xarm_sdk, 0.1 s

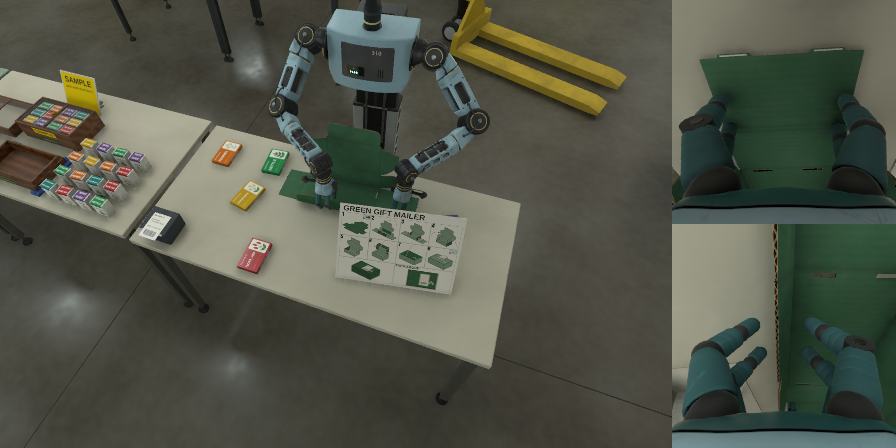R 486 -61 863, 0 5 -100, -100 1 0, 44, tips 19 -32 131, 19 28 131, -19 28 131, -19 -29 131. L 405 224 814, 0 0 -100, 100 -9 0, 112, tips 19 64 131, 19 -64 131, -19 -64 131, -19 64 131. Base. Camera 1423 316 2190, -52 -20 -83, -29 96 -4
right.set_servo_cartesian([486.0, -61.2, 863.4, 179.8, 3.0, -90.5])
right.set_gripper_position(335)
right.move_thumb(18.5, -32.4, 130.9)
right.move_index(18.6, 27.9, 130.7)
right.move_middle(-18.6, 27.9, 130.5)
right.move_ring(-18.6, -28.5, 130.6)
left.set_servo_cartesian([405.1, 223.8, 814.4, 180.0, 0.0, 84.7])
left.set_gripper_position(850)
left.move_thumb(18.6, 64.0, 131.0)
left.move_index(18.6, -64.3, 131.0)
left.move_middle(-18.6, -64.4, 131.1)
left.move_ring(-18.6, 64.2, 131.1)
base.move(0.0, 0.0, 0.0)

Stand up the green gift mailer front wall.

right.set_servo_cartesian([491.0, -65.8, 859.9, 179.9, 0.2, -90.5])
right.set_gripper_position(339)
right.move_thumb(18.5, -30.0, 130.9)
right.move_index(18.6, 30.3, 131.0)
right.move_middle(-18.6, 30.3, 130.9)
right.move_ring(-18.6, -31.2, 130.9)
left.set_servo_cartesian([405.0, 225.3, 805.0, 180.1, -0.1, 85.3])
left.set_gripper_position(738)
left.move_thumb(19.6, 62.4, 131.2)
left.move_index(18.6, -61.3, 133.0)
left.move_middle(-18.6, -57.9, 133.6)
left.move_ring(-18.6, 63.9, 131.4)
base.move(0.1, -0.1, 0.0)
